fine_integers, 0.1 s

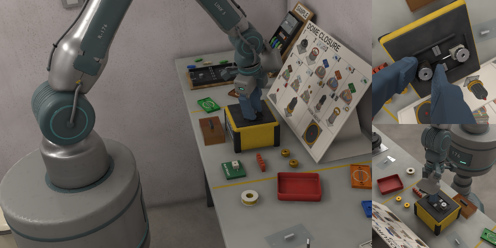R 571 87 116, 16 13 -98, 79 58 21, 27. Camera 40 -938 806, 24 81 -53, 93 -35 -10
57081,8704,11622,13784,27092,2865,2680

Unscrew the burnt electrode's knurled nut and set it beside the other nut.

57293,8191,11618,18902,23404,2397,2680
